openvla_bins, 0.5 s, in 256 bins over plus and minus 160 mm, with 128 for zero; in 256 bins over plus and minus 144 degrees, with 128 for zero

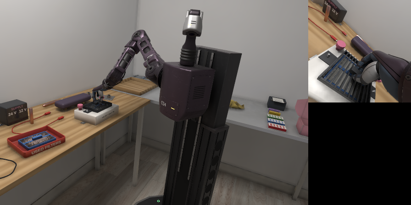R -326 -3 1251, -15 93 35, -90 -27 34, 10, tips 12 25 104, 20 48 106, 5 48 106, -8 36 47, -18 35 43. Base. Camera 543, 11 -93 -34

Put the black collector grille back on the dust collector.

128 128 128 128 128 128 109 128 116 128 128 140 128 128 139 128 128 127 132 128 127 131 128 128 128
